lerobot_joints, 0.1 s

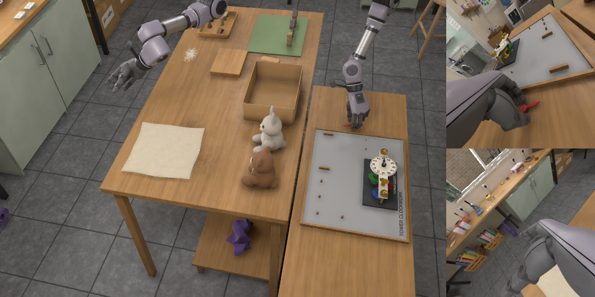R joints 48 -1 53 140 68 -34, 774 -276 354, 87 -8 -49, -31 -86 -40, 96, tips 15 -12 123, 26 105 124, 5 106 125, -16 106 122, -40 102 103. L joints -49 -1 85 -72 -32 117, 73 314 20, 1 1 -100, -56 -83 -1, 25, tips 15 -27 125, 22 -67 125, 5 -67 125, -11 -40 66, -27 -37 60. Torso joints 675. Base. Camera 1312 867 1305, -45 -50 -74, -69 72 -6
{"right_j1.pos": 48.0, "right_j2.pos": -1.3, "right_j3.pos": 53.1, "right_j4.pos": 139.7, "right_j5.pos": 68.5, "right_j6.pos": -34.2, "right_grip.pos": 100, "right_thumb_x.pos": 15.0, "right_thumb_y.pos": -12.1, "right_thumb_z.pos": 123.1, "right_index_x.pos": 25.9, "right_index_y.pos": 105.4, "right_index_z.pos": 124.4, "right_middle_x.pos": 5.0, "right_middle_y.pos": 106.3, "right_middle_z.pos": 125.3, "right_ring_x.pos": -16.1, "right_ring_y.pos": 106.2, "right_ring_z.pos": 121.7, "right_little_x.pos": -39.7, "right_little_y.pos": 102.0, "right_little_z.pos": 103.2, "left_j1.pos": -49.3, "left_j2.pos": -1.2, "left_j3.pos": 84.5, "left_j4.pos": -71.8, "left_j5.pos": -32.2, "left_j6.pos": 116.8, "left_grip.pos": 26, "left_thumb_x.pos": 14.7, "left_thumb_y.pos": -26.7, "left_thumb_z.pos": 124.7, "left_index_x.pos": 22.2, "left_index_y.pos": -66.6, "left_index_z.pos": 125.1, "left_middle_x.pos": 5.0, "left_middle_y.pos": -66.9, "left_middle_z.pos": 125.3, "left_ring_x.pos": -11.3, "left_ring_y.pos": -39.5, "left_ring_z.pos": 66.0, "left_little_x.pos": -27.0, "left_little_y.pos": -37.3, "left_little_z.pos": 59.5, "t1.pos": 674.9, "forward.pos": 0.0, "left.pos": 0.0, "turn_left.pos": 0.0}

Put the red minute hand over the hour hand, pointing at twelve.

{"right_j1.pos": 48.0, "right_j2.pos": -1.3, "right_j3.pos": 53.0, "right_j4.pos": 139.7, "right_j5.pos": 68.5, "right_j6.pos": -34.2, "right_grip.pos": 100, "right_thumb_x.pos": 15.0, "right_thumb_y.pos": -12.0, "right_thumb_z.pos": 123.1, "right_index_x.pos": 25.9, "right_index_y.pos": 105.4, "right_index_z.pos": 124.4, "right_middle_x.pos": 5.0, "right_middle_y.pos": 106.3, "right_middle_z.pos": 125.3, "right_ring_x.pos": -16.1, "right_ring_y.pos": 106.2, "right_ring_z.pos": 121.8, "right_little_x.pos": -39.7, "right_little_y.pos": 102.0, "right_little_z.pos": 103.2, "left_j1.pos": -48.8, "left_j2.pos": -1.1, "left_j3.pos": 83.5, "left_j4.pos": -72.5, "left_j5.pos": -32.2, "left_j6.pos": 117.8, "left_grip.pos": 26, "left_thumb_x.pos": 14.7, "left_thumb_y.pos": -26.5, "left_thumb_z.pos": 124.0, "left_index_x.pos": 22.6, "left_index_y.pos": -66.4, "left_index_z.pos": 125.4, "left_middle_x.pos": 5.0, "left_middle_y.pos": -66.5, "left_middle_z.pos": 125.5, "left_ring_x.pos": -11.6, "left_ring_y.pos": -39.5, "left_ring_z.pos": 66.1, "left_little_x.pos": -27.5, "left_little_y.pos": -37.2, "left_little_z.pos": 59.6, "t1.pos": 675.0, "forward.pos": 0.0, "left.pos": 0.0, "turn_left.pos": 0.0}
